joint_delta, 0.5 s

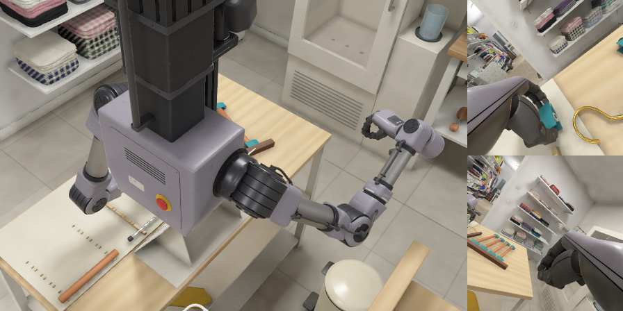R joints 39 27 88 87 -90 -49, 602 -249 1142, 17 47 -87, 30 81 50, 0, tips 15 41 124, 21 51 125, 5 49 125, -12 41 60, -27 39 55. L joints -23 10 109 -31 -89 95, 259 432 832, -1 5 -100, 0 -100 -5, 46, tips 15 -17 124, 23 -78 125, 5 -78 125, -11 -40 63, -27 -37 57. Torso joints 533. Base. Camera -591 -588 2231, 56 39 -73, 62 -78 5

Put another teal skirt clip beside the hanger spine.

R499500501500500500501t500503499i500498499m500500500r500500500l500500500 L545477564485496337485t501495499i500504500m500504499r500499495l500500497 B500500500
